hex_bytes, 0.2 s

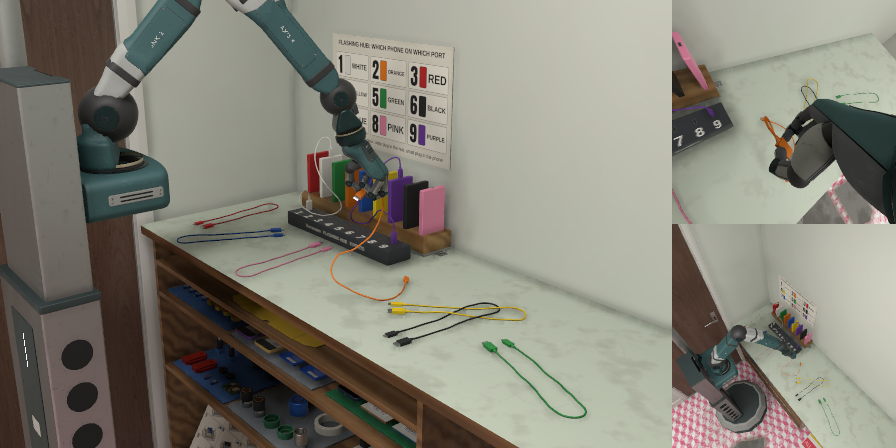R 51 522 1753, -26 90 36, 84 39 -38, 5, tips 18 33 106, 18 60 108, 6 45 63. Base. Camera 732, 0 32 95, 100 1 0

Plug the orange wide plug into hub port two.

8297F86BA73D77A67BFFF800800800800800800800800800800800800
